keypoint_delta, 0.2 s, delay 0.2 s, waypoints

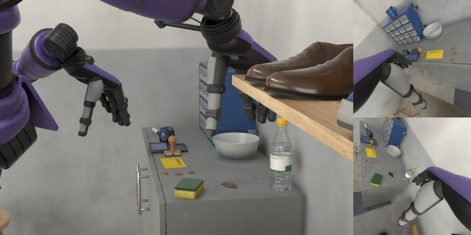R 141 276 1309, 0 100 0, 62 0 78, 168, tips 26 -19 216, 37 182 218, 7 183 219, -22 184 213, -49 181 180. L -253 398 1830, 0 100 0, -62 0 -78, 168, tips 26 19 216, 37 -182 218, 7 -183 219, -22 -184 213, -49 -181 180. Camera 1350, 0 20 98, 100 1 0

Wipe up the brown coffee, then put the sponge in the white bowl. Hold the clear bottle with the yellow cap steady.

R501502501499499499499500499 L500508500500500501500501501
